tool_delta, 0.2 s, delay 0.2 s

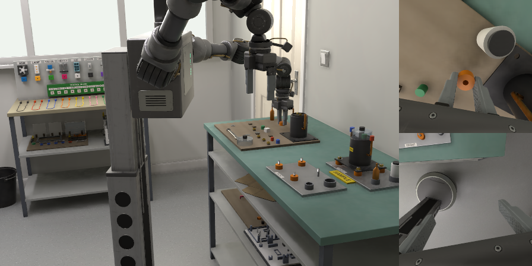R 173 274 1366, 0 100 0, 40 0 -91, 110. L 402 610 2270, 0 100 0, 55 0 -83, 27. Base. Camera 666, -1 28 96, 100 3 0

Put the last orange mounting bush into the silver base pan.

R499500500500500500500 L475539415500500522498 B500500500
